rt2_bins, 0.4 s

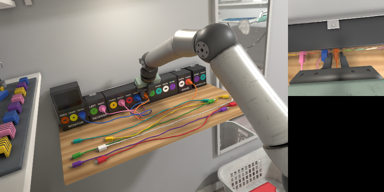R 736 -133 66, 51 -18 -84, -33 -94 0, 24. Base. Camera -17 473 482, 72 -57 -40, -66 -73 -15

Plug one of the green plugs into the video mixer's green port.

0 116 130 138 128 128 123 200 128 128 128
